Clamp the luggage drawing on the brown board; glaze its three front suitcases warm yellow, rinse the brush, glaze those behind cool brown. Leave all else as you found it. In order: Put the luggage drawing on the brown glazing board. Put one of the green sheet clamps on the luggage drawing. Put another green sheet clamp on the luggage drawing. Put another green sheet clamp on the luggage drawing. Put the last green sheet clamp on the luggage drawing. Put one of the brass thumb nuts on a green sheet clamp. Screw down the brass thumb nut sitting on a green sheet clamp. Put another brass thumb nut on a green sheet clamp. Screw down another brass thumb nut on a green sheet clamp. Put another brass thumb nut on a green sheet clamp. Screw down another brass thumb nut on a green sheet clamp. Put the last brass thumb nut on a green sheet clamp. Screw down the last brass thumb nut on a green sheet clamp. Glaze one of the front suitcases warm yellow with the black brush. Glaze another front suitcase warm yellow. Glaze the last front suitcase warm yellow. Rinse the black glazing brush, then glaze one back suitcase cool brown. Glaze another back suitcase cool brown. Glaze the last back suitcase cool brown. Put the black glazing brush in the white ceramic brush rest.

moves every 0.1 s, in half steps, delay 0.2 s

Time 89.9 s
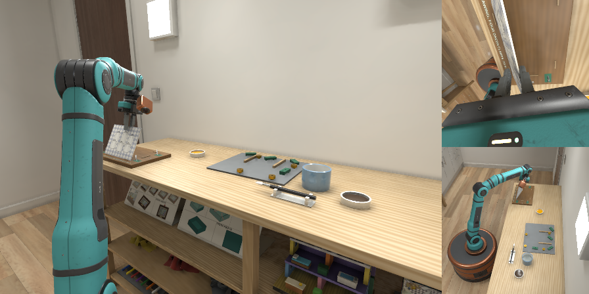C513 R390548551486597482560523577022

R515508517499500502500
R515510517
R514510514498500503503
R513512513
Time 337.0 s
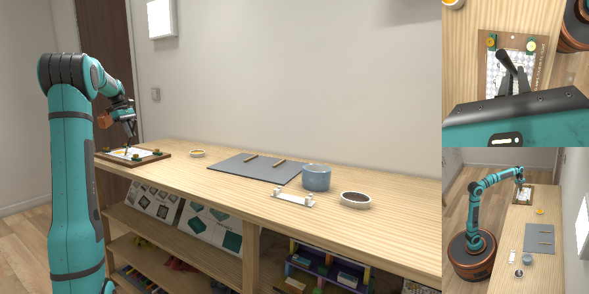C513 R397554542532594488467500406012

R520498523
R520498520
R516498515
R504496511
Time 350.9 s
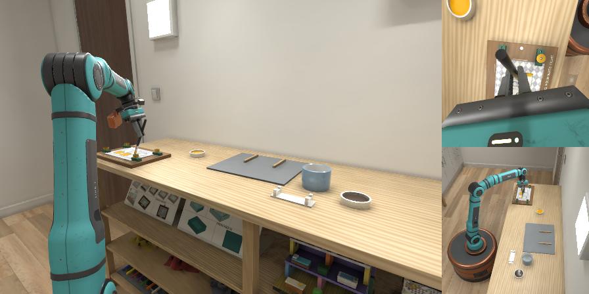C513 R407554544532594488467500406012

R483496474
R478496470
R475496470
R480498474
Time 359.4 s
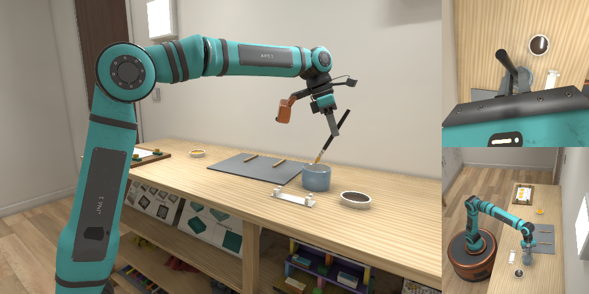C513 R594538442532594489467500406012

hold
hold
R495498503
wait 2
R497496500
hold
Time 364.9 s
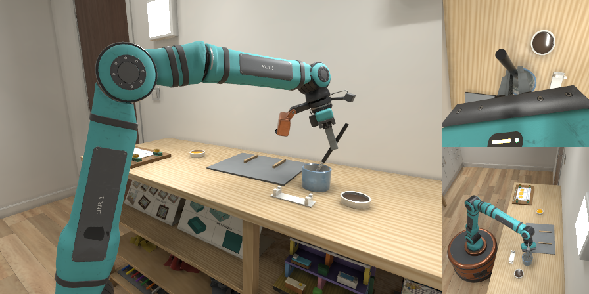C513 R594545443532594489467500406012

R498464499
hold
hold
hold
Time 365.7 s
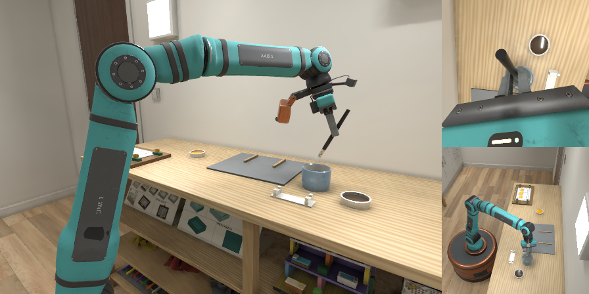C513 R594538443532594489467500406012

R516476467
R530492442
R540506427
R540514427
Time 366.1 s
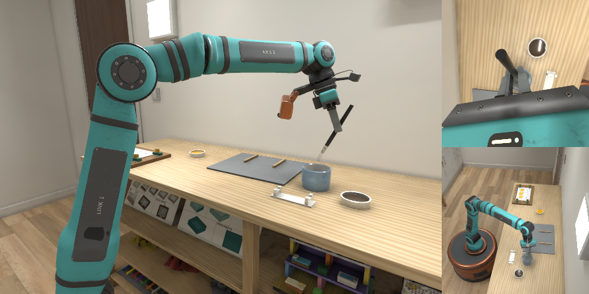C513 R596534438532594489467500406012

R534516438
R524514453
R521514461
R526522451
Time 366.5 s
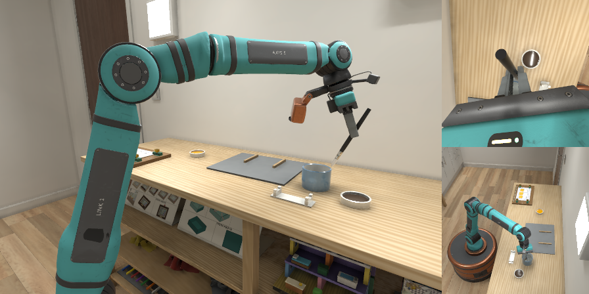C513 R602536428532594489467500406012

R534532438
R540546430
R539552431
R527548450
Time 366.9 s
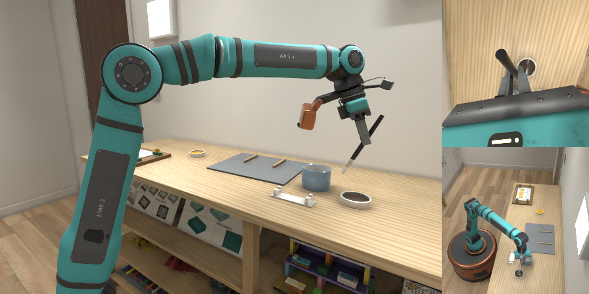C513 R608542418532594489467500406012

R515536468
R504520485
R499508494
hold
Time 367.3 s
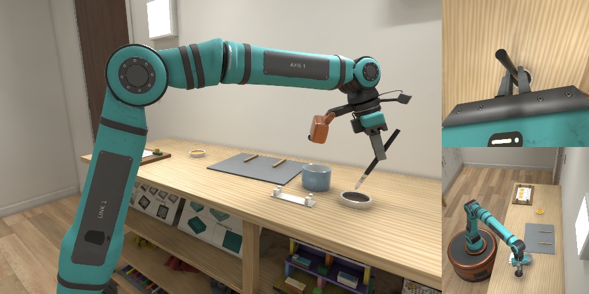C513 R612549411532594489467500406012

hold
R497502500
R496510499
R497520498
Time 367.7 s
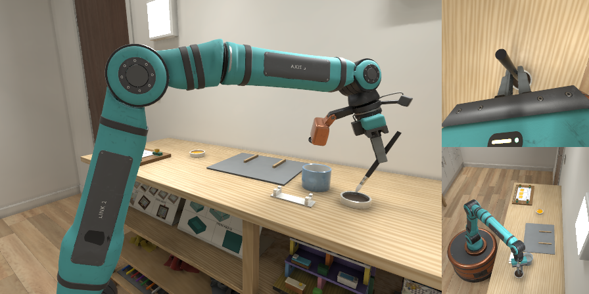C513 R612550411532594489467500406012

R497528498
R497526498
R496522499
R498510503
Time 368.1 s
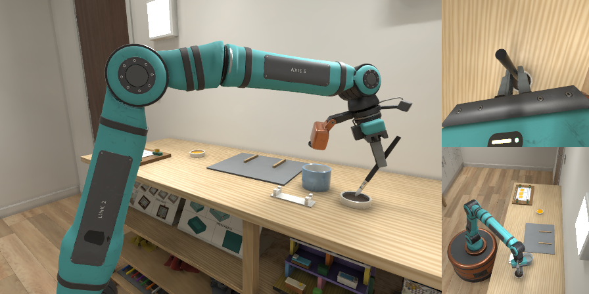C513 R612554410532594489467500406012

R500504510
hold
hold
hold
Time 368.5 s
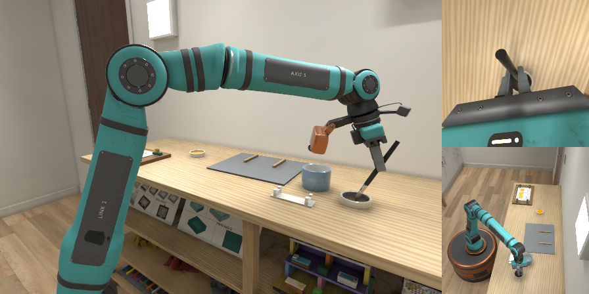C513 R612556411532594489467500406012

hold
R497484500
R496468502
R484442510
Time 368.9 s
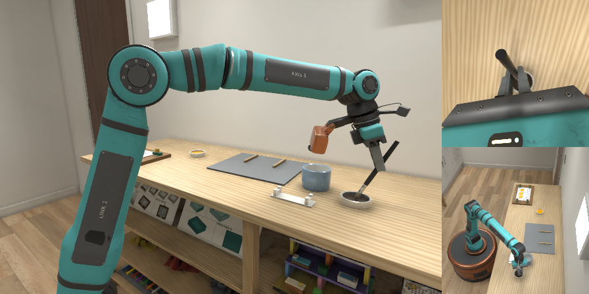C513 R612556412532594489467500406012

R470422519
R446414533
R426418546
R405434560
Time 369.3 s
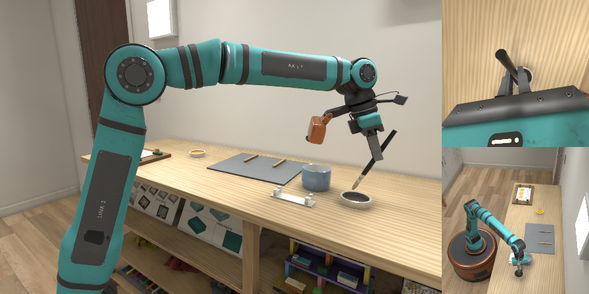C513 R610547414532594489467500406012

R389456570
R379472575
R377484579
R377492579
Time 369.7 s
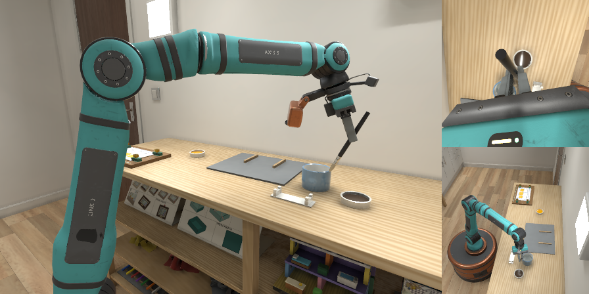C513 R592537425533594488467500406012

R377496579
R375496577
R375496577
R375496577
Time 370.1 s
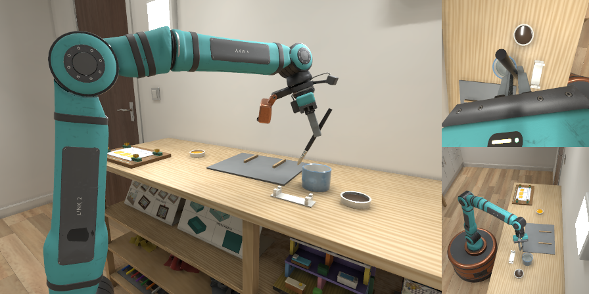C513 R574536437533594488467500406012

R377496579
R377496579
R377496579
R377496579
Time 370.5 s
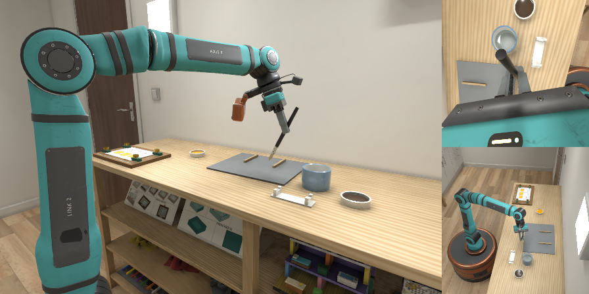C513 R551536452533594488467500406012

R377496579
R377496579
R377496579
R377498579
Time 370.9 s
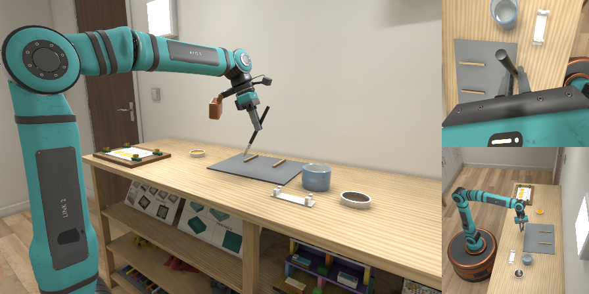C513 R531535465533594488467500406012

R377498579
R375496577
R377496579
R377496579
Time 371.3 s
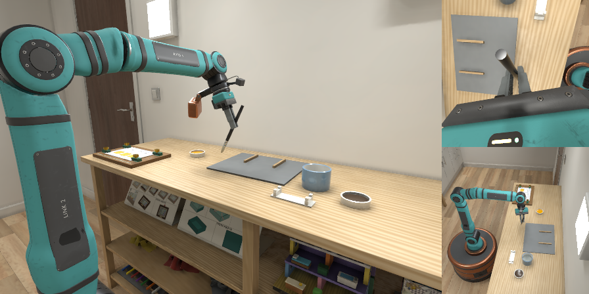C513 R510535478533594488467500406012

R377496579
R377496579
R378496577
R378496577
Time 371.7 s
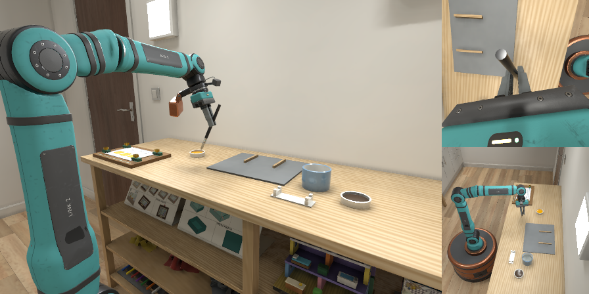C513 R490535491533594488467500406012

R377498579
R377498579
R377498579
R377496579
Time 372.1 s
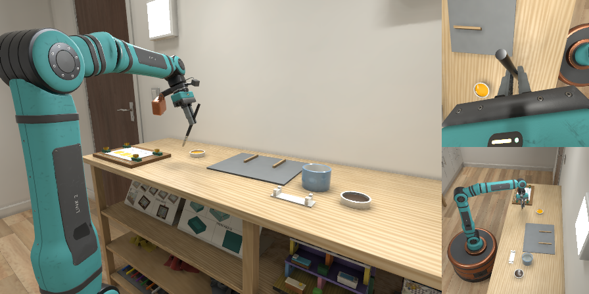C513 R470535505533594488467500406012

R377496579
R377496579
R377498579
R378502577
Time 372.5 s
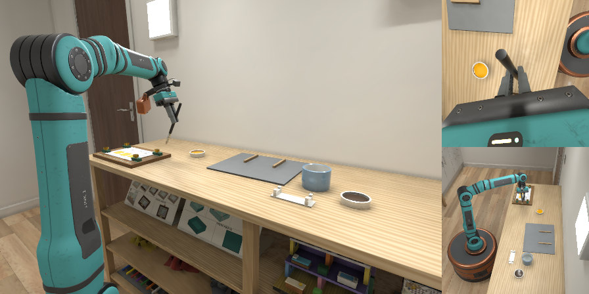C513 R449534518533594488467500406012

R378506577
R378512577
R378520577
R381528577
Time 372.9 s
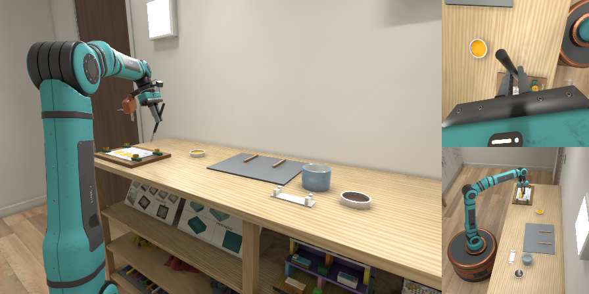C513 R431535529533594488467500406012

R382534575
R383540574
R386546570
R394546567
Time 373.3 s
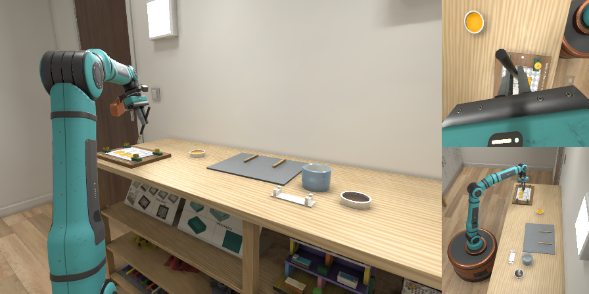C513 R409541544533594488467500406012

R406544558
R432536541
R457530522
R481518508
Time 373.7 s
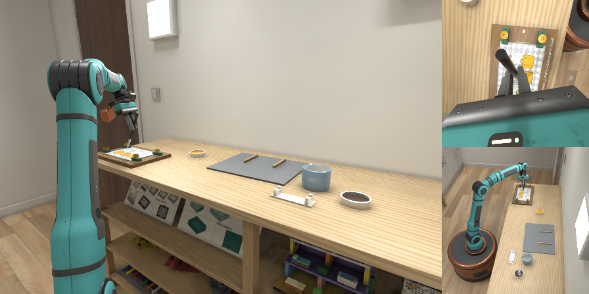C513 R393549555532594488467500406012

hold
hold
hold
hold
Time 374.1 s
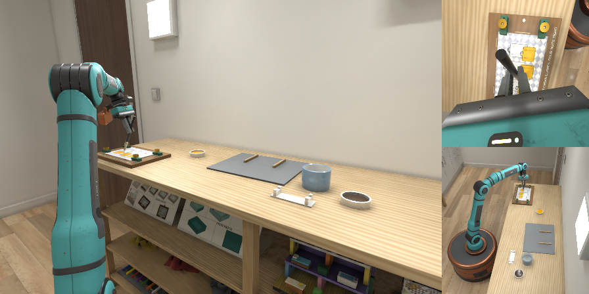C513 R390551556532594488467500406012

hold
hold
R501496496
hold
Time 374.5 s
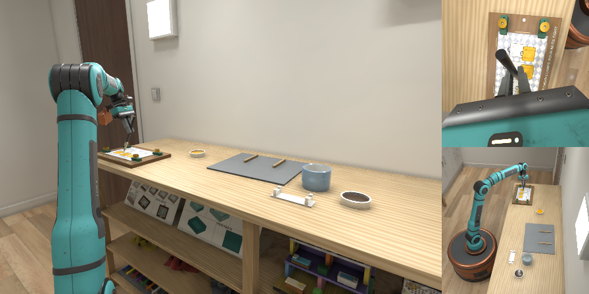C513 R390551556532594488467500406012

hold
R501498496
hold
hold
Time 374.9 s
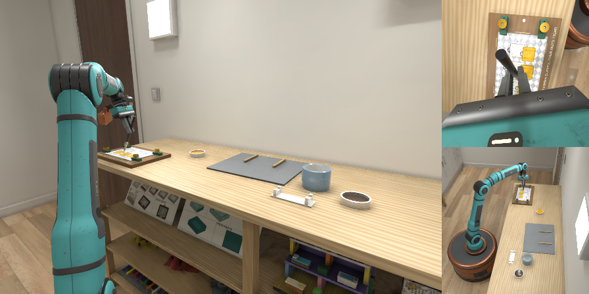C513 R391551556532594488467500406012

R500496497
R500500497
R500506500
R500512500
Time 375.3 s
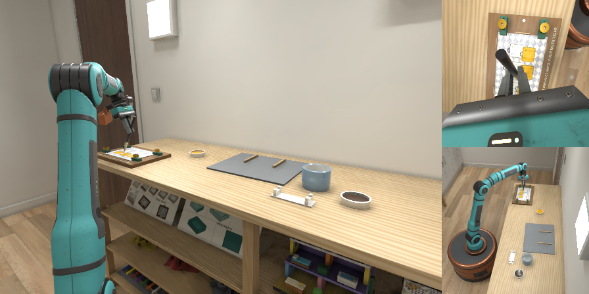C513 R391552556532594488467500406012

R500510500
R503506500
R506500505
R511498511
